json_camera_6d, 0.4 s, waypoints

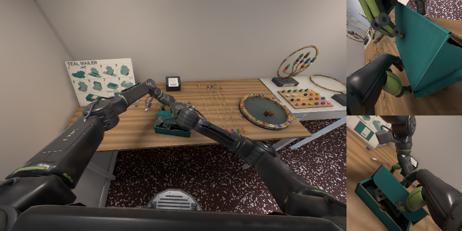R 7 6 631, -5 43 90, -19 -89 42, 46, tips 15 15 124, 24 77 125, 6 76 125, -10 40 65, -22 39 59. L -26 -29 765, 2 53 85, -99 -11 9, 51, tips 15 -14 125, 23 -80 125, 6 -80 125, -10 -40 66, -21 -39 60. Base. Head 2 50. Camera 1416, 0 -64 -77
{"right": {"position": [0.007, 0.006, 0.631], "rotation": [-0.981, 0.148, -0.129, -0.189, -0.889, 0.418], "gripper": 0.046, "thumb": [0.015, 0.015, 0.124], "index": [0.024, 0.077, 0.125], "middle": [0.006, 0.076, 0.125], "ring": [-0.010, 0.040, 0.065], "little": [-0.022, 0.039, 0.059]}, "left": {"position": [-0.026, -0.029, 0.765], "rotation": [-0.140, 0.844, -0.518, -0.990, -0.107, 0.094], "gripper": 0.051, "thumb": [0.015, -0.014, 0.125], "index": [0.023, -0.080, 0.125], "middle": [0.006, -0.080, 0.125], "ring": [-0.010, -0.040, 0.066], "little": [-0.021, -0.039, 0.060]}, "base": [0.000, 0.000, 0.000], "head": [0.036, 0.874]}

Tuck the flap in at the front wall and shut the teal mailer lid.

{"right": {"position": [0.007, 0.006, 0.633], "rotation": [-0.981, 0.151, -0.125, -0.189, -0.893, 0.408], "gripper": 0.028, "thumb": [0.015, 0.022, 0.124], "index": [0.024, 0.075, 0.125], "middle": [0.006, 0.074, 0.124], "ring": [-0.010, 0.040, 0.060], "little": [-0.020, 0.039, 0.056]}, "left": {"position": [-0.026, -0.029, 0.765], "rotation": [-0.143, 0.844, -0.518, -0.990, -0.109, 0.095], "gripper": 0.052, "thumb": [0.015, -0.014, 0.125], "index": [0.024, -0.080, 0.126], "middle": [0.006, -0.081, 0.125], "ring": [-0.010, -0.040, 0.066], "little": [-0.021, -0.039, 0.060]}, "base": [0.000, 0.000, 0.000], "head": [0.035, 0.874]}
